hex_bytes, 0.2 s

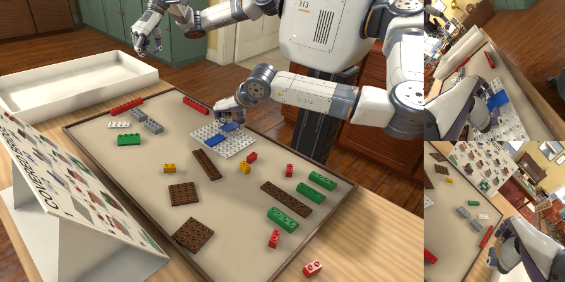R -197 339 941, 0 100 1, -59 1 -81, 14, tips 17 26 107, 17 67 108, 7 43 74, -10 40 66, -21 39 60. L 68 489 741, 0 100 -1, 70 -1 -72, 16, tips 17 -25 107, 17 -67 108, 6 -45 63, -10 -43 56, -22 -42 51. Base. Camera 519, 2 59 81, 100 -3 0

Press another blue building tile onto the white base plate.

800800800800800800DA680080080080080080080080080080080080080080080080380180C800800800FE5800800800800800800800800800800800800800800800800800800
